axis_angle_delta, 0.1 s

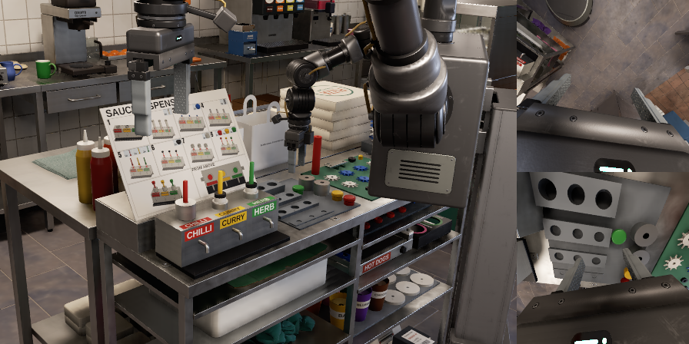R 427 -513 112, 0 0 -100, -14 -99 0, 69. L 387 500 523, 0 0 -100, 0 100 0, 110. Base. Camera 24 1252 746, 27 -90 -34, -95 -30 3

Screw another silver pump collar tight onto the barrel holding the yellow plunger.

right position: -0.8 -6.5 -1.8; rotation: -0.02 -0.01 1.00 18.5
left position: 0.0 0.1 0.0; rotation: 0.71 -0.47 -0.53 0.1
base: 0.0 0.0 0.0
